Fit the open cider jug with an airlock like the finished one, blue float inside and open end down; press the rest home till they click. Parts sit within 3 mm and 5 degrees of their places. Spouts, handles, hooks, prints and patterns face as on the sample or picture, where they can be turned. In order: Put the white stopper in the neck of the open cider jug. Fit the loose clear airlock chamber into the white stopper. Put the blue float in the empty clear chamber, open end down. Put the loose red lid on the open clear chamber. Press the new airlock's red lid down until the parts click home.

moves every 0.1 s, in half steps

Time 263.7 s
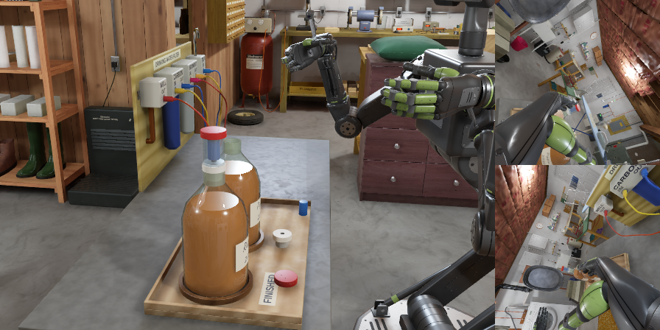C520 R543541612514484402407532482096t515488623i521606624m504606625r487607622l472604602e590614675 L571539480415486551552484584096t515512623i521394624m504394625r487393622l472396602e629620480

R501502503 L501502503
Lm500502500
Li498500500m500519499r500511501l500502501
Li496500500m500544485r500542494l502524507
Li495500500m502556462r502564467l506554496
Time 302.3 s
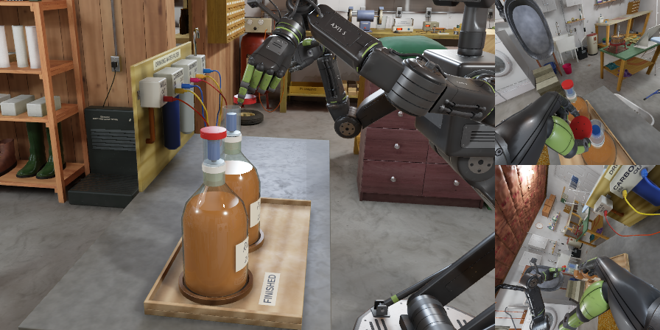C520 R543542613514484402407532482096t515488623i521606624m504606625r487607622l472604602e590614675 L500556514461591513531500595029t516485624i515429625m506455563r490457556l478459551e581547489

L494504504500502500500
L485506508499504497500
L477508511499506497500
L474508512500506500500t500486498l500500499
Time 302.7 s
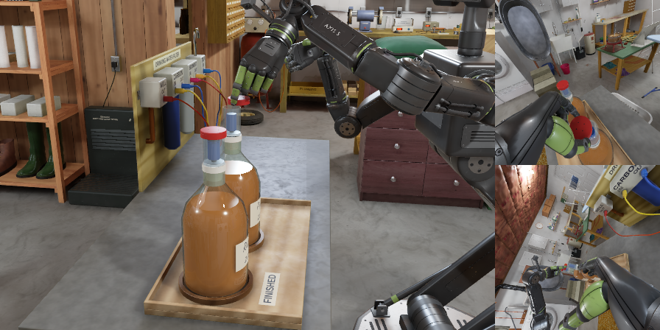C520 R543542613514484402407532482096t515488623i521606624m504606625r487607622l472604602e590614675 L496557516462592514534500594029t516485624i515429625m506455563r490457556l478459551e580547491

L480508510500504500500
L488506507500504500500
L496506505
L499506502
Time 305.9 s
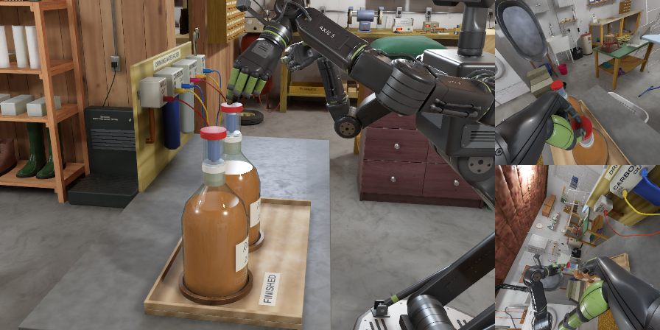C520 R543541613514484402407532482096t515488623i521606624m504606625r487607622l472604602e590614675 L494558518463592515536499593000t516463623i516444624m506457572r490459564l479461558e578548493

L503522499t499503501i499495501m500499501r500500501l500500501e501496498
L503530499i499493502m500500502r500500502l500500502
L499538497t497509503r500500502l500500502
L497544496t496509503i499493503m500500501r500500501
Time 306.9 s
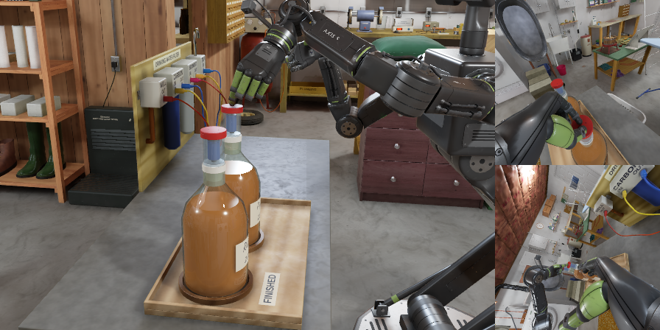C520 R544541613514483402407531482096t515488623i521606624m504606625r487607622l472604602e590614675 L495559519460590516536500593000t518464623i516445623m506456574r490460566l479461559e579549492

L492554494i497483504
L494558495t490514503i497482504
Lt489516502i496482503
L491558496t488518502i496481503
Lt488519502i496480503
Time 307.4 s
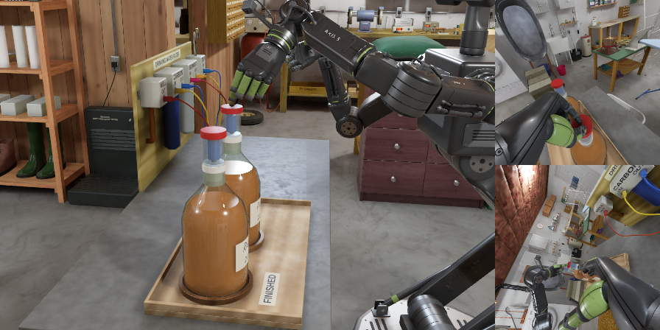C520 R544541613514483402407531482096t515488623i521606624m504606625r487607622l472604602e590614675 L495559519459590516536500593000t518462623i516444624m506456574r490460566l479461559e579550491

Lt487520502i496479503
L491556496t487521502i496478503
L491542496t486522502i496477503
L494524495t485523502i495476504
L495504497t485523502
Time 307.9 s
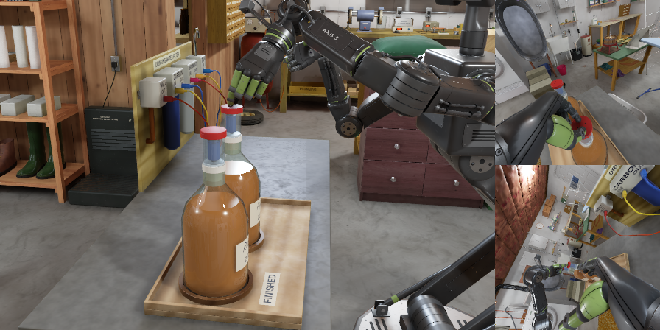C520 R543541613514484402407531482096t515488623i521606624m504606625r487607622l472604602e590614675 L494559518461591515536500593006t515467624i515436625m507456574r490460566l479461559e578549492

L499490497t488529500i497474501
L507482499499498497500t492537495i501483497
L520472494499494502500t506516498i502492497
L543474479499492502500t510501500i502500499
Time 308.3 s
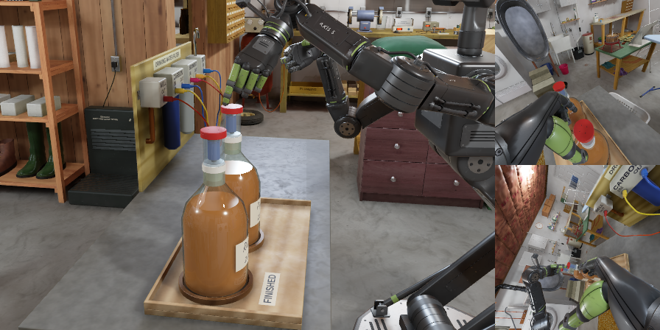C520 R542542612514484402407532482096t515488623i521606624m504606625r487607622l472604602e590614675 L494556518463592514534499594051t503500623i513411626m507456574r490460566l479461559e578546493

L561478460500488500500t510490502i501503500e532478464
L572484446500486500500e547470452
L580488438500484500500e559466446
L584492436501484498500e568464446
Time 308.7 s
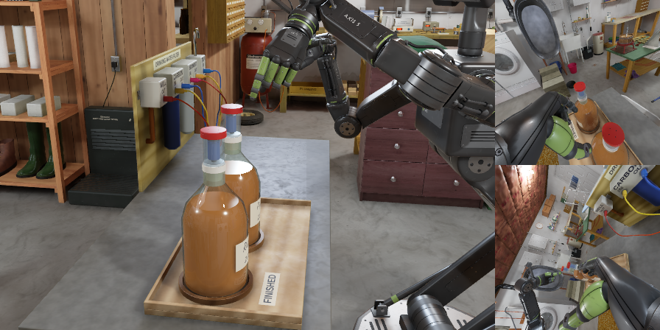C520 R543541613514484402407532482096t515488623i521606624m504606625r487607622l472604602e590614675 L510551506461591510524500597043t514493625i515413625m506456574r490460566l479461559e589542482

L583496438501484498500e572466450
L578496442500484500500e572470457
L569498449500486500500e565472467
L550498464501490498500e550476479
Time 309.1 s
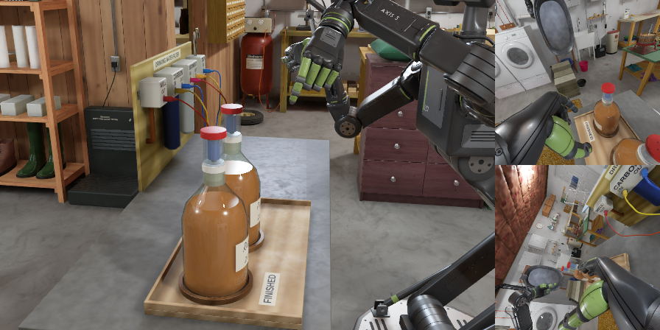C520 R543541612514484402407532482096t515488623i521606624m504606625r487607622l472604602e590614675 L526550493460591505512500599043t515493625i515413625m506456574r490460566l479461559e604537472

L532500480501494498500e530480492
L515500492
hold
hold
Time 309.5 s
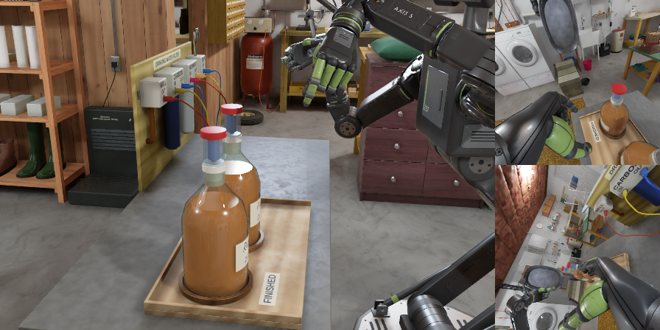C520 R543541612514484402407532482096t515488623i521606624m504606625r487607622l472604602e590614675 L530549490460592505510499600043t515493625i515413625m506456574r490460566l479461559e609536470

hold
hold
R504502502
hold
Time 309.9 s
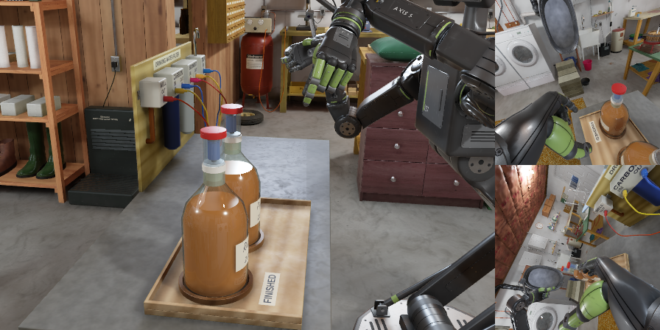C520 R543541612514484402407532482096t515488623i521606624m504606625r487607622l472604602e590614675 L530549490460592504510499600043t515493625i515413625m506456574r490460566l479461559e609535470

hold
hold
hold
hold
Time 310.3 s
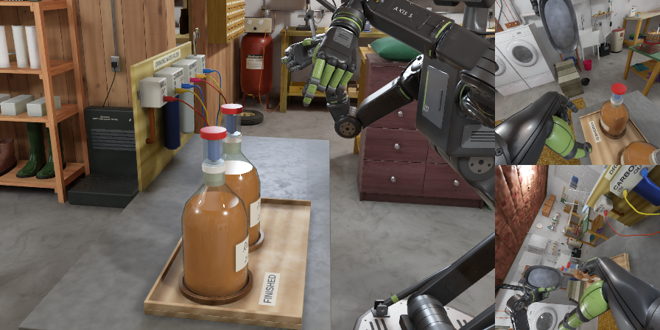C520 R543541612514484402407532482096t515488623i521606624m504606625r487607622l472604602e590614675 L530549490460592504510499600043t515493625i515413625m506456574r490460566l479461559e609535470

done
